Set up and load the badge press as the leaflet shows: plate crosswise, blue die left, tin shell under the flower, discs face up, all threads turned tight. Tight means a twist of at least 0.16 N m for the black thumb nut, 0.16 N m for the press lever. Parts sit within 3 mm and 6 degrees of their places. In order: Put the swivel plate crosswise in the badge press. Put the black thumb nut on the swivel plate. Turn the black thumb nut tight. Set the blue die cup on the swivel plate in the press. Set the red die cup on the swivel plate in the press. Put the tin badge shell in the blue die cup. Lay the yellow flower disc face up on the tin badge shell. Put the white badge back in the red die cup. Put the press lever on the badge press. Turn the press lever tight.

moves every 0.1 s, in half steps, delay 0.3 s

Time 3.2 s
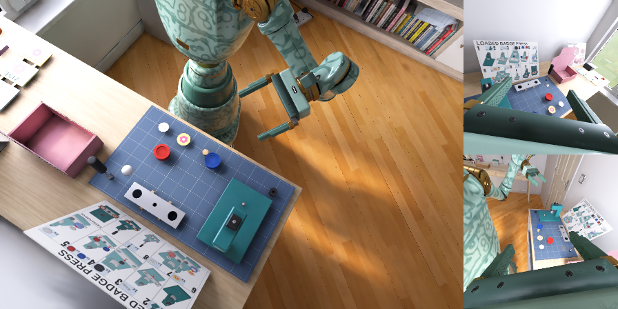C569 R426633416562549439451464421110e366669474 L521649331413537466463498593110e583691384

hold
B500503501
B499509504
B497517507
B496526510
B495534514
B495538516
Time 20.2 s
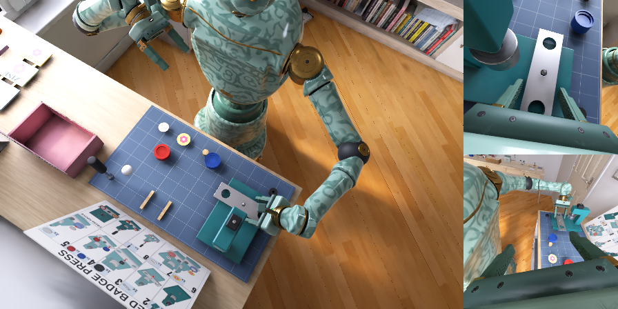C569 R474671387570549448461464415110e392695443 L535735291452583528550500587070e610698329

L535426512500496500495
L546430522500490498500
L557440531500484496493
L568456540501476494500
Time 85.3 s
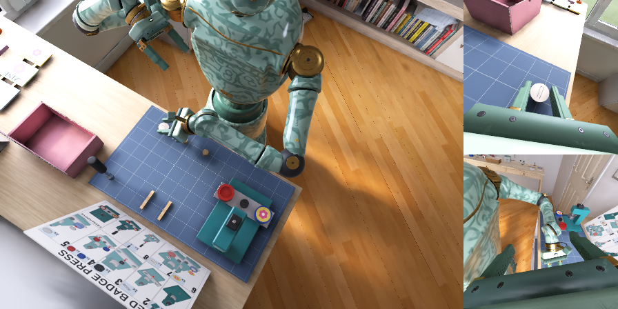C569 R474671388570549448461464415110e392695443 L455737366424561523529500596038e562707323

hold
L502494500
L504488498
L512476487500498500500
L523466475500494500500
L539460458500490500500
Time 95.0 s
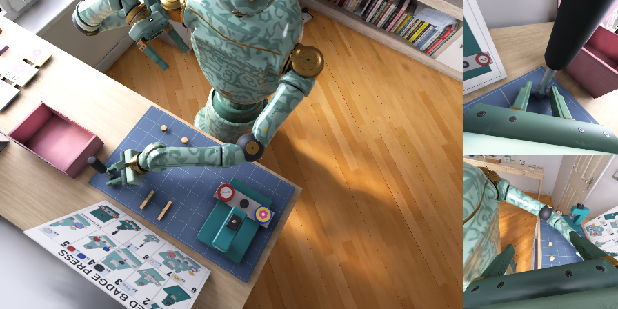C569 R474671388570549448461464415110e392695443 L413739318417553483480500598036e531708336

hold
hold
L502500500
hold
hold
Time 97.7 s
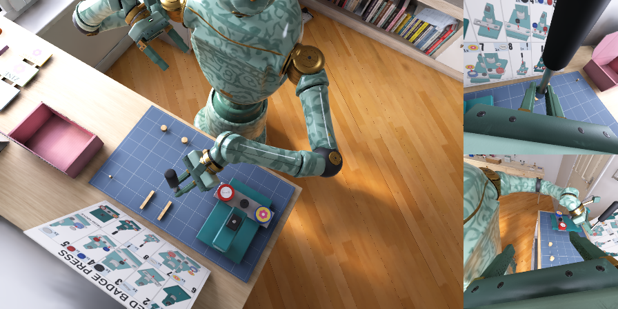C569 R474671387570549448461464415110e392696443 L474706299428553456448500585020e587691320

L596460471500484498500
L594458471500484498500
L583462476500486500500
L571468480500488500500
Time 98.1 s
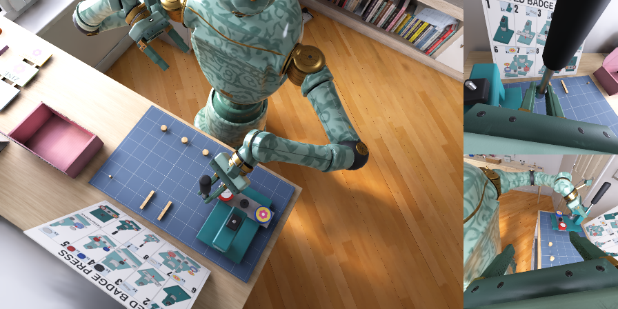C569 R474671387570549448461464415110e392696443 L497697292434552446437500578020e604686325

L550478486500492500500
L529486491500496500500
L515492496
hold
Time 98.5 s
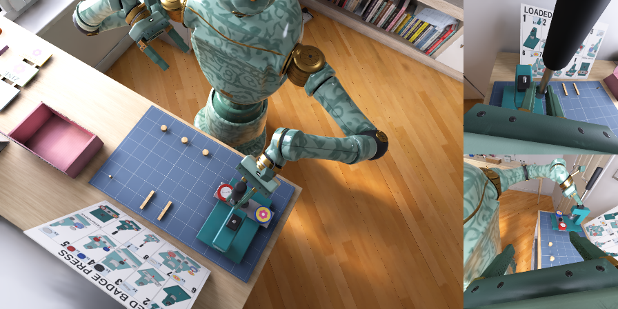C569 R474671387570549448461464415110e392696443 L516689286440553440429500570020e617683331

hold
hold
hold
hold
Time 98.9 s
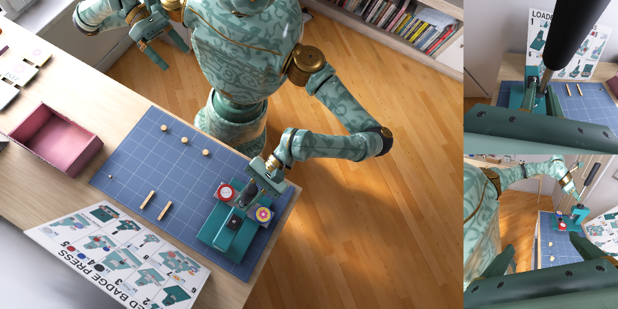C569 R474671387570549448461464415110e392695443 L520688285441553439428500569020e619682333

hold
L497498496
L493498487
L489500474
L484500466
L482500466
L486502468498498500500
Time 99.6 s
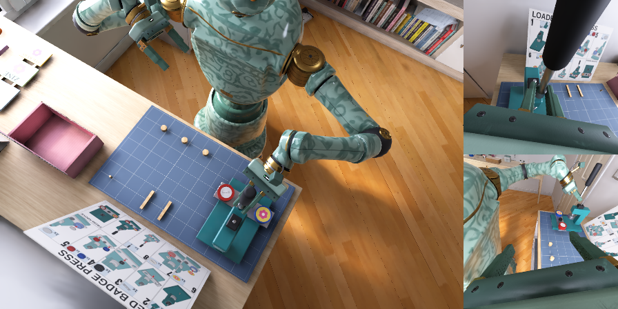C569 R474671387570549448461464415110e392695443 L519688283441553439428500569020e618682332

L490504479
L495508489
L500510498
L502512502
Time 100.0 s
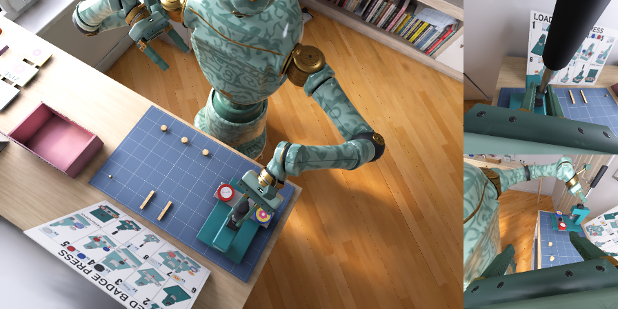C569 R474671387570549448461464415110e392695443 L515689275442553438427500569020e613683329

L502514502e504498502
L500520502
L500524500
L500526500
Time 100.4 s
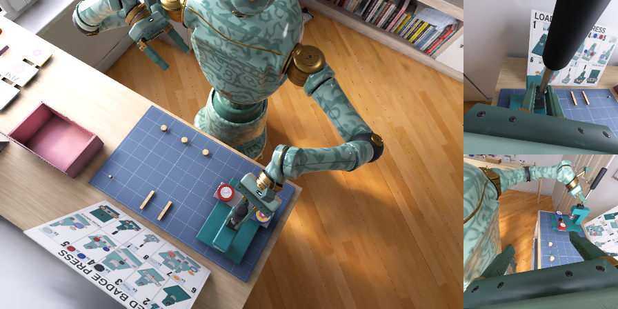C569 R474671388570549448461464415110e392695443 L515690274442552438427501569020e613684329

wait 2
L500524500
L500520500
L500514502
L503508506
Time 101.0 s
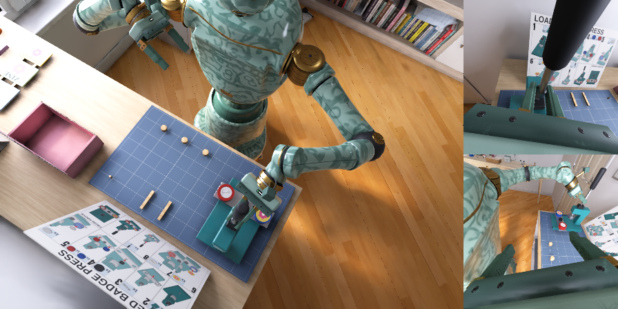C569 R474671388570549448461464415110e392696443 L515690274441550437427501569020e614684329

L508502519
L513496530
L519494545502502498500
L523494557
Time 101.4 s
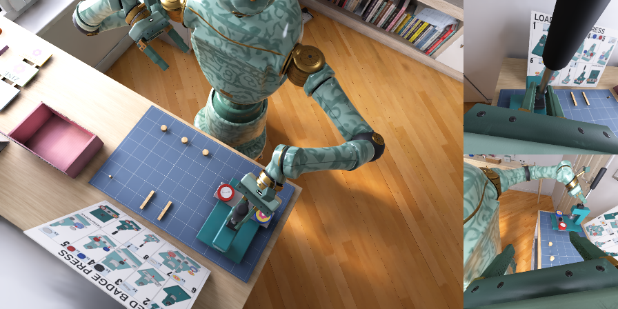C569 R474672387570549448461464415110e392696443 L515691274442552438427501569020e613684329

L516494552
L511500527
hold
L502500502
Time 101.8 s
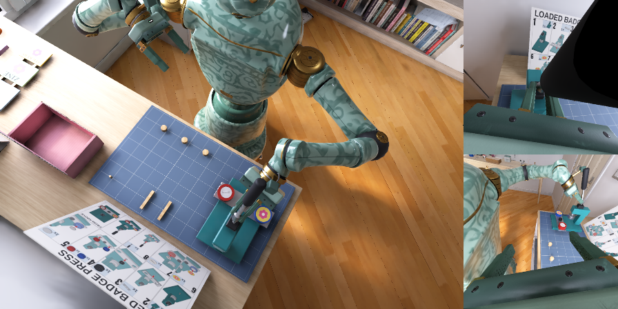C569 R474671387570549448462464415110e392695443 L518691281442552438427501569019e618683332

hold
hold
hold
hold
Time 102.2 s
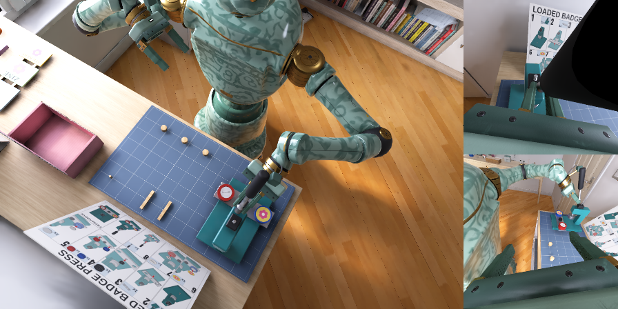C569 R474671387570549448461464415110e392695443 L520691284442553439428501569019e619683333

hold
L500498502502500498500
L498496500507500495500
L496494498511500491500
L495494495516500488500
L495494495518500484500
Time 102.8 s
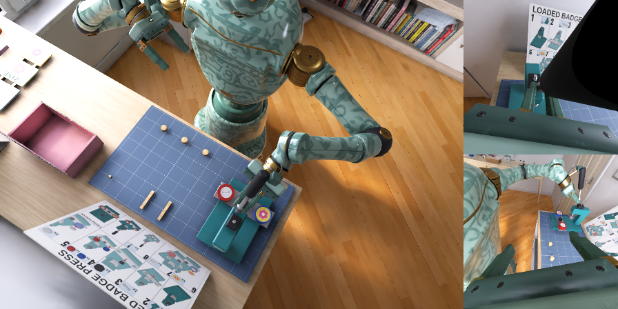C569 R474671388570549448461464415110e392695443 L520691284442554439428501569019e619683333

L495492495518500484500
L495492495520500484500
L494494497520500484500
L496494500518500484500
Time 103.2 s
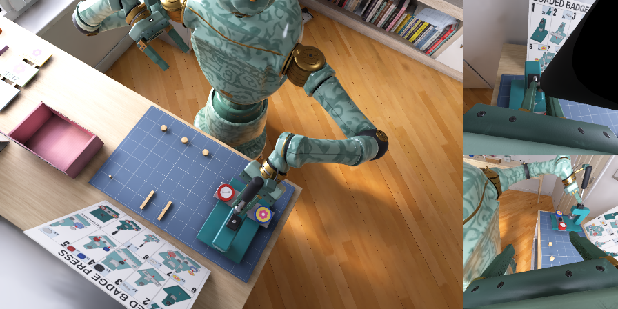C569 R474671387570549448461464415110e392695443 L518690283447565445428500569019e613680329

L496494500516500486500
L498496500511500491500
L500496500507500495500
hold
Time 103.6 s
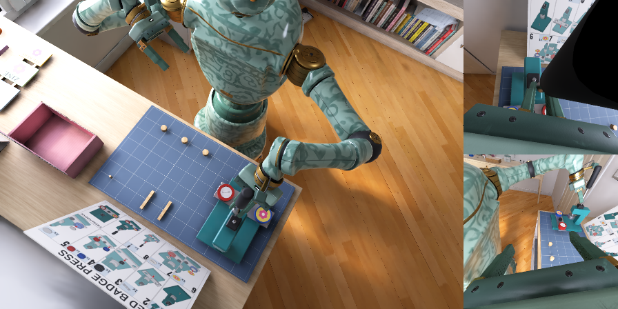C569 R474671387570549448461464415110e392695443 L517689282456579456428498569019e605675325

hold
hold
L502498502
hold
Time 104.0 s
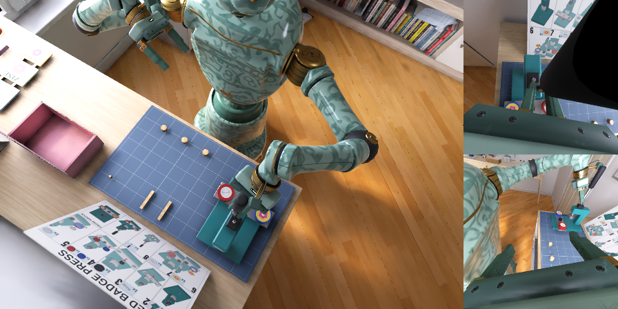C569 R474671387570549448461464415110e392695443 L517689281461583462427497569019e601673324

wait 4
L500498496
L501498492
L500498486
L500498480
L500500480
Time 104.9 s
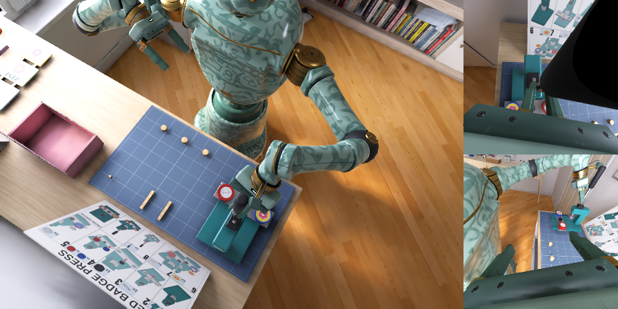C569 R474671387570549448461464415110e392695443 L517689281460583461427497569019e601673324

L502504486
L501506494
L500506498
L500508500
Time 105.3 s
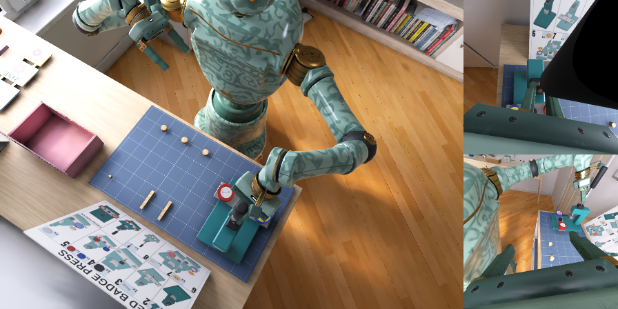C569 R474671387570549448461464415110e392695443 L517689277461583462427497569019e600673324

L502508502
L502506500
L502502502
hold
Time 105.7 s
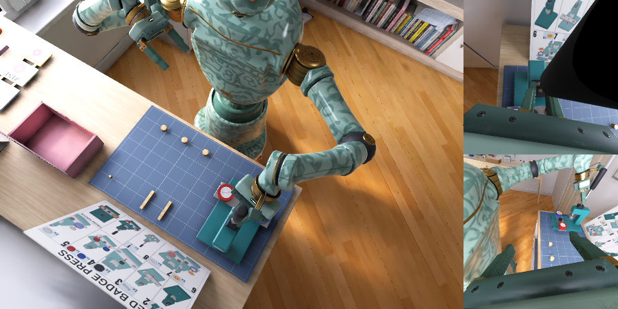C569 R474671388570549448461464415110e392695443 L517691276460583461427497569019e600674323

L500498500
hold
hold
L500500502
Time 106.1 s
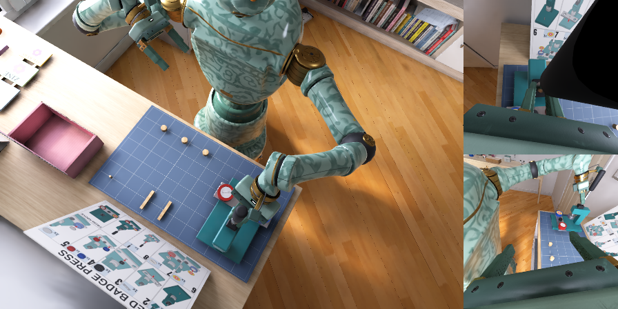C569 R474671387570549448461464415110e392695443 L517693276460583461427497569019e600675324

L500502502
L502504500
L502504500
hold
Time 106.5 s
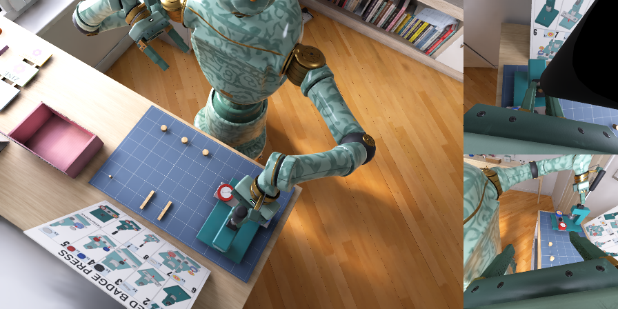C569 R474671387570549448461464415110e392695443 L517693276461583461427497569019e600675323

hold
hold
L500504500500500500510
L500504500500500500509
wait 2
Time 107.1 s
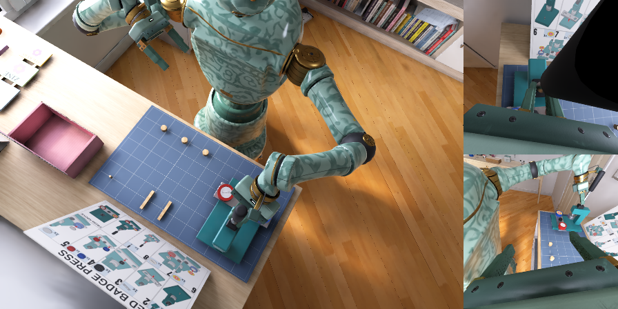C569 R474671388570549448461464415110e392696443 L517693276461583461427498569019e601675324

L500498502498500502500
L500498500496500503500
L500498498491500509500
L497498496482500516500
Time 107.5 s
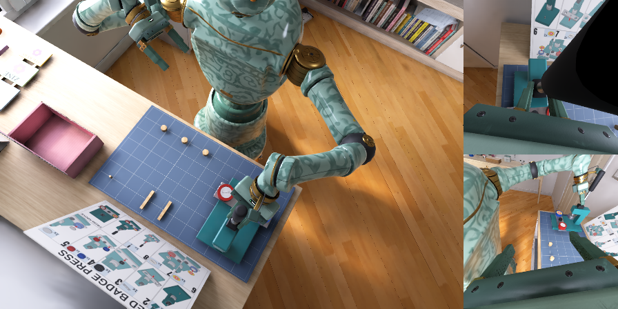C569 R474671387570549448461464415110e392696443 L517694276461583461427498569028e601675324

L497498496478500519500
L497498496478500519500
L497498496478500519500
L496498498478500519500
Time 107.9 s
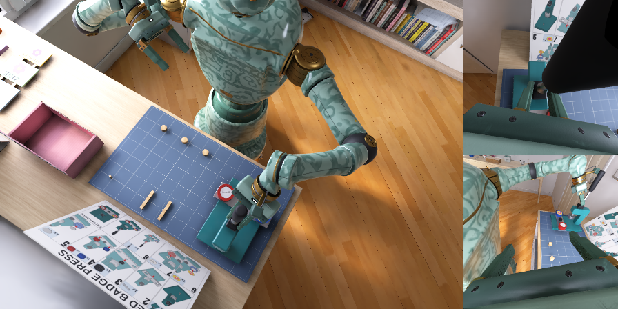C569 R474671387570549448461464415110e392696443 L516694275455577455428498569028e604678325

L496498498480500516500
L498498500486500512500
L500500500493500507500
hold
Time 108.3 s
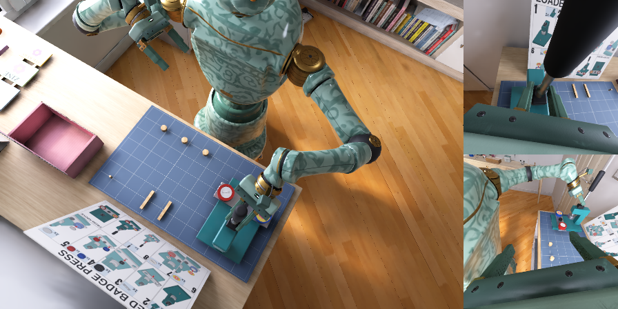C569 R474671387570549448461464415110e392696443 L515694274445561443428500569028e611684328

L500498502
hold
hold
hold
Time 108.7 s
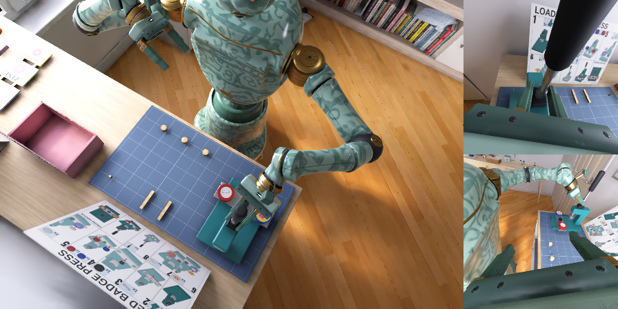C569 R474671387570549448461464415110e392696443 L515694274441553439428500569028e613686329

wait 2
L475502489495500505500e487500492
L456504477491500507500
L479504471493500505500
L513502479
L546498516
L562498552
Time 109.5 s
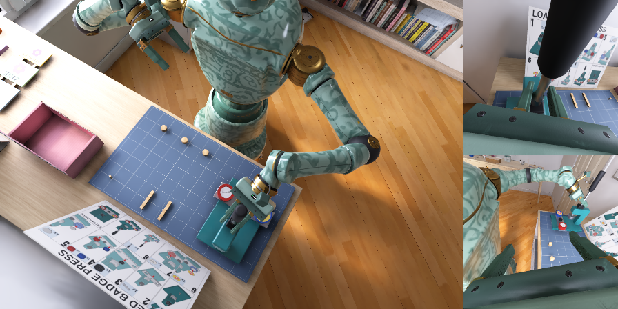C569 R474671388570549448461464415110e392695443 L511694271440550437428500569029e610686327

L538498553
L496498532
L455500487
L440502450
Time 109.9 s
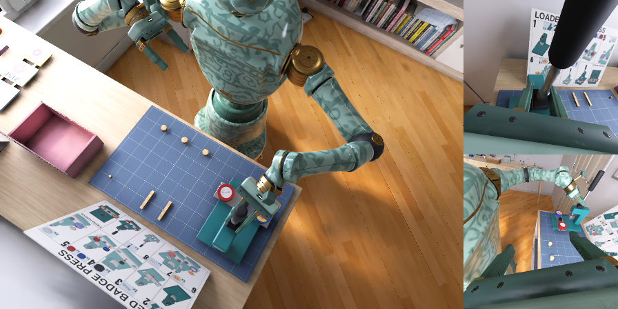C569 R474671388570549448461464415110e392696443 L517694274439548437428500570028e617686332

L466502451
L507500473
L546496516
L562496552
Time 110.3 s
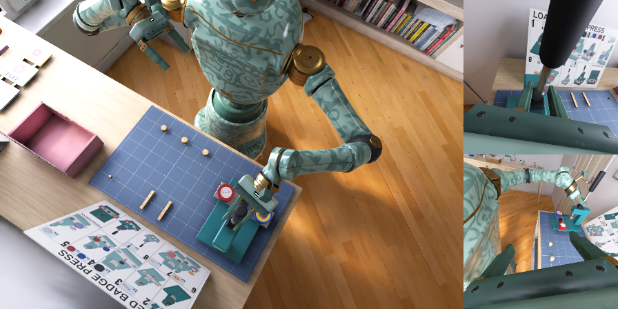C569 R475671387570549448462464415110e392695443 L512694272440549437428500569028e611687328

L538498553
L494498530
L456500485e457498473
L440500450
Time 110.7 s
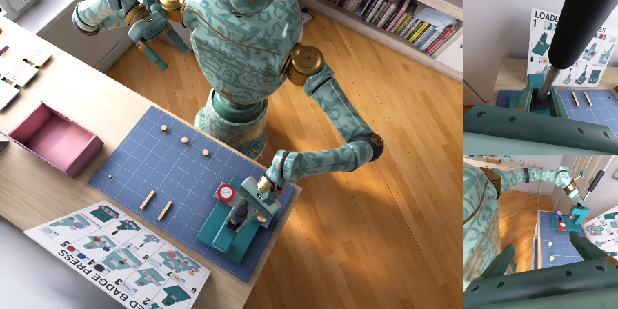C569 R474671388570549448461464415110e392696443 L517694275439549437428500570029e617687332

L468500452
L507498473
L546496516
L560498552
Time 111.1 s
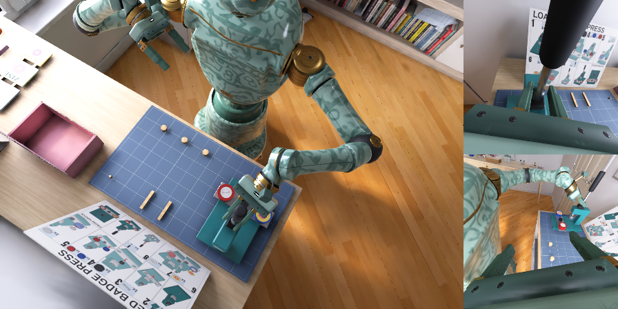C569 R475671387570549448462464415110e392696442 L513694274440549437428500569029e611687328

L536498551
L494498530
L455502487
L440502450
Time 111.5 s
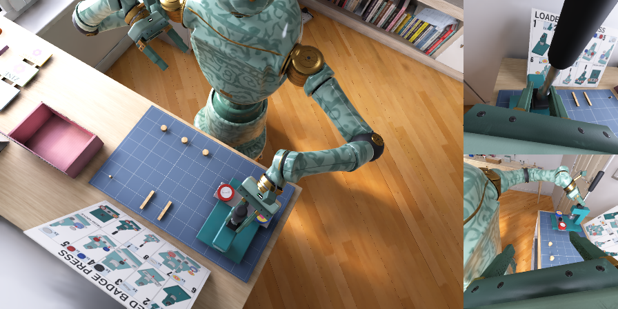C569 R474671388570549448461464415110e392696443 L517694275439548437428500570028e617687332

L466500450
L509498473
L546496516
L560496552
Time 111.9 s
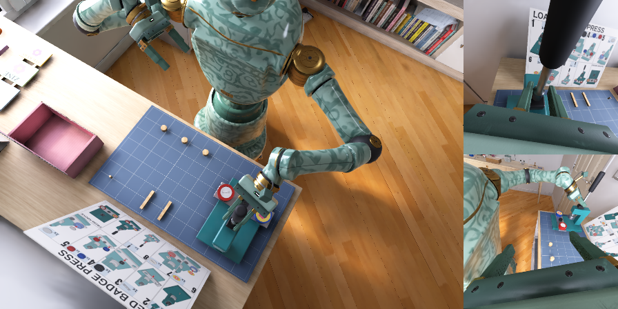C569 R475671388570549448462464415110e392696442 L513694274440548437428500569029e611688328

L536498551
L496500530e504492502
L455500487
L440500450
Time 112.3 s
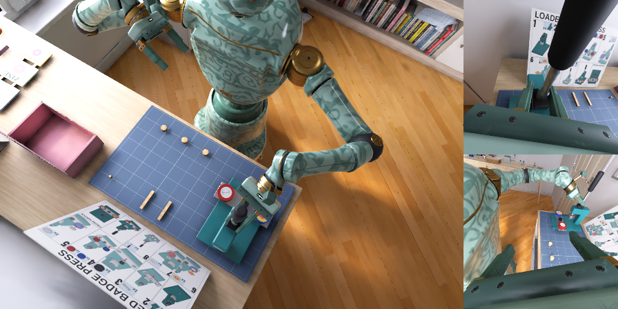C569 R474671388570549448461464415110e392696443 L517694275439548437428500570029e617687332

L466500450
L507500473
L548496518
L562496554
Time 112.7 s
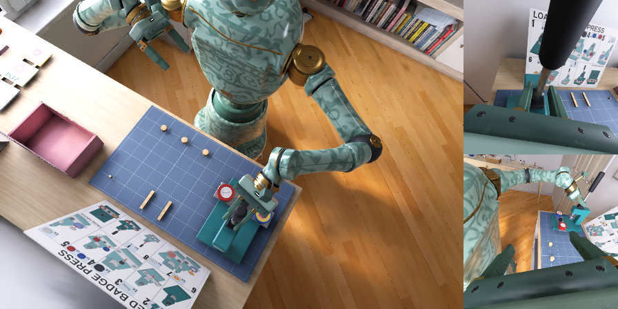C569 R475671387570549448462464415110e392695443 L512694272440549437428500569028e611687328

L536498551
L494500530
L456500485
L440500450
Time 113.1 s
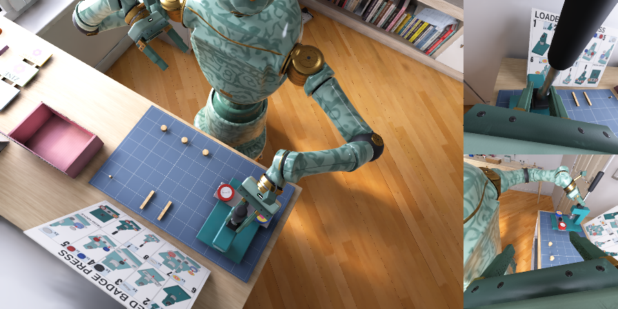C569 R474671388570549448461464415110e392695443 L517694275439548437428500570029e617687332

L466500451
L507500473e500494500
L546496516
L562496552
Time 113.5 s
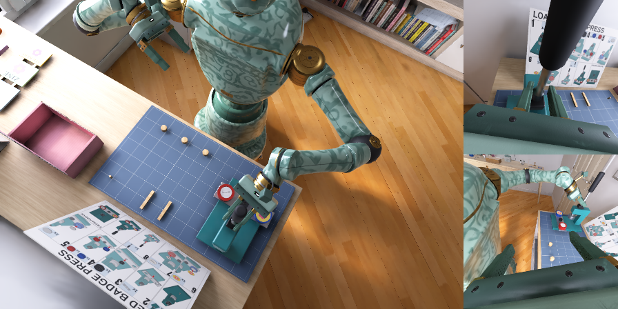C569 R475671387570549448462464415110e392695443 L512694272440549437428500569029e611688328

L538498553
L496498532
L456500485
L440502448
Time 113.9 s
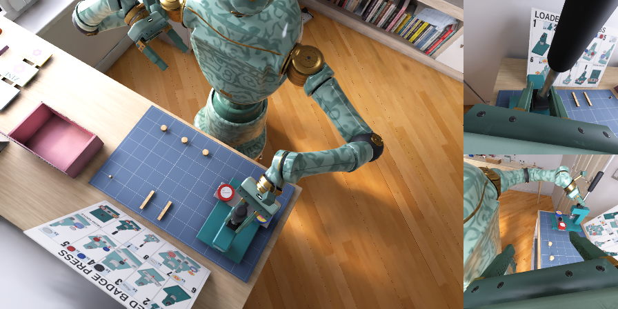C569 R474672387570549448461464415110e392695443 L515694273439549437428500570029e617687332

L466500451
L505498472
L529496510
L531498540
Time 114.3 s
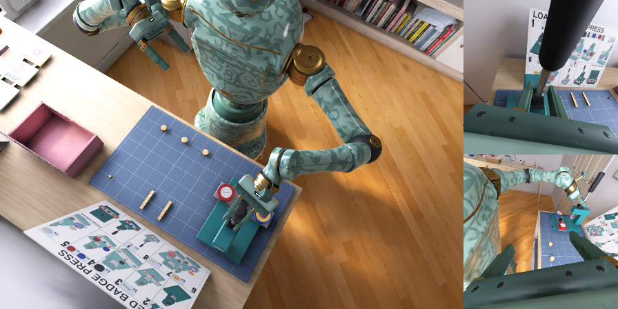C569 R475671387570549448462464415110e392695443 L513694274439548437428500569029e611688328

L520500533
L507500513
hold
hold
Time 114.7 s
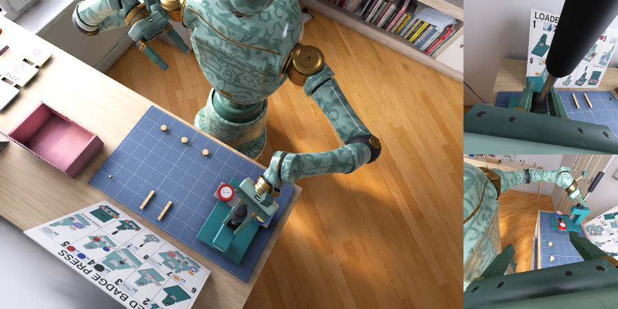C569 R474671388570549448461464415110e392695443 L514694273439548437428500569028e614687330

L500498502500500500492
hold
L500498500500500500492
hold
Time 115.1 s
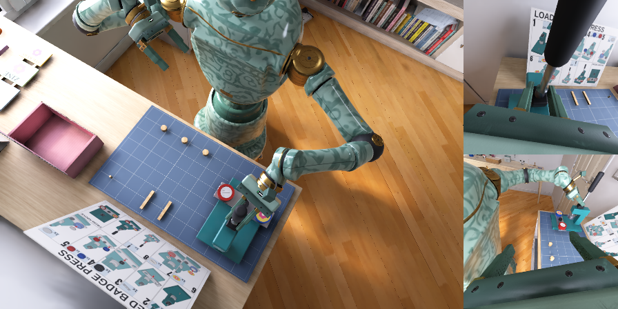C569 R474671387570549448461464415110e392695443 L515694275439549437428500570028e615687331

hold
L500500500500508500500
L500498502500516500500
L500498502500524500500
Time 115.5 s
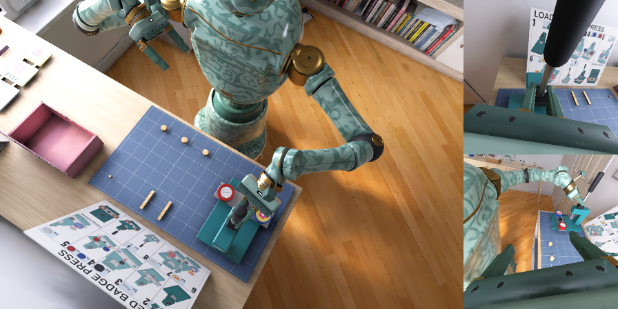C569 R474671388570549448461464415110e392695443 L515694275439549437428500570019e615687331

L500498502500528502500
L500498502500530502500
L502498504500530502500
L502498504502530502500e506492503
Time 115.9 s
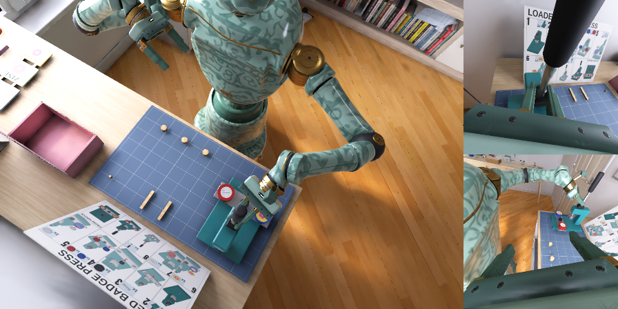C569 R474671387570549448461464415110e392695443 L515694275433549444436501577020e616687331

L502496502502528502500
L502496502500518502500
hold
hold
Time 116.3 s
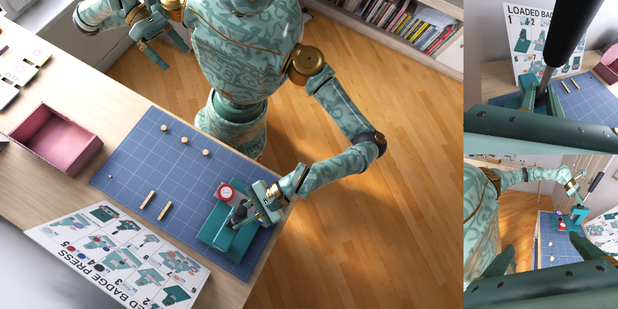C569 R474671387570549448461464415110e392696443 L515694275422549461455501590020e618687332

hold
L500496500500500500510
L502496500500500500508
hold
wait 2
